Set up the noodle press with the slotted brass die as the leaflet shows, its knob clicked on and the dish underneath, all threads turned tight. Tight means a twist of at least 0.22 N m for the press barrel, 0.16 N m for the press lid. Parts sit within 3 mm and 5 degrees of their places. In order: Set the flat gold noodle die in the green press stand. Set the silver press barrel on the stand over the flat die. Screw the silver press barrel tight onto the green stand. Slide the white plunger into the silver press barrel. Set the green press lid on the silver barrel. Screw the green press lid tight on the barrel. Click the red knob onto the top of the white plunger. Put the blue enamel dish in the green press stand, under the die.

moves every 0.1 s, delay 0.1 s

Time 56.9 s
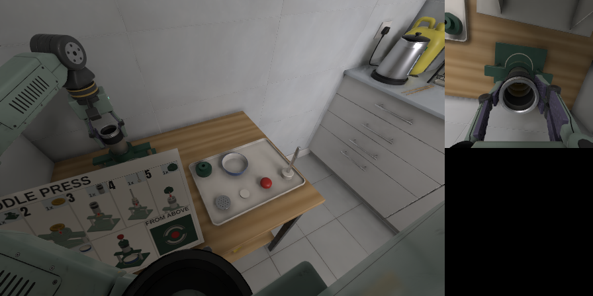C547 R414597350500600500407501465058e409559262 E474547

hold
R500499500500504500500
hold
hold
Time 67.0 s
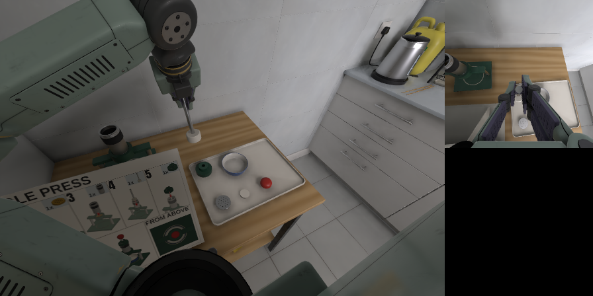C547 R471562348485585550590491542011e415544264 E474547

R444484502499481503500
R443486502500481503500
R444488502500482504500
R443489502500483504500
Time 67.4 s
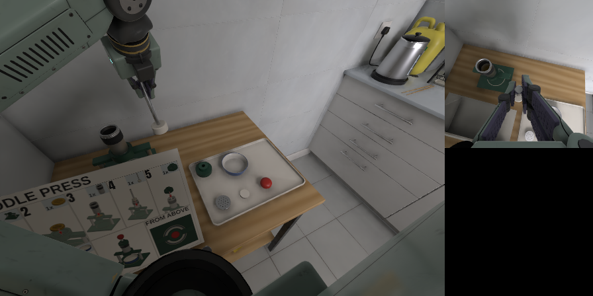C547 R447556349470585543576494565011e415540257 E474547

R443491501500484504500
R445495501500485505500
R449500502500487505500e499501496
R461504502500491504500
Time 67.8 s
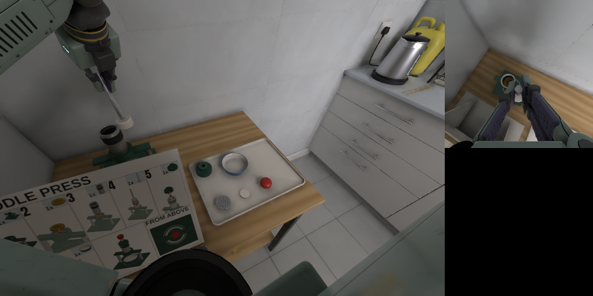C547 R423553350456583534559499581011e415538254 E474547

R476507501500495502500
R489505500
R496502500500499501500
hold
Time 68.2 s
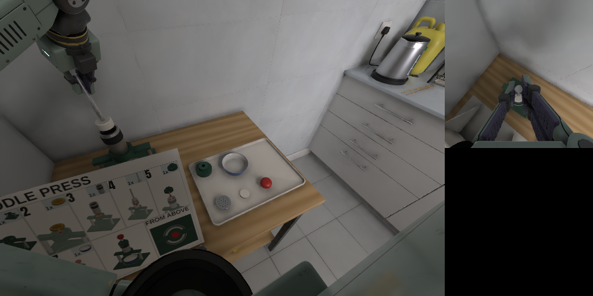C547 R414555350452582531554500584011e415539253 E474547

hold
R500503500501500499500
R499506500
R498508500
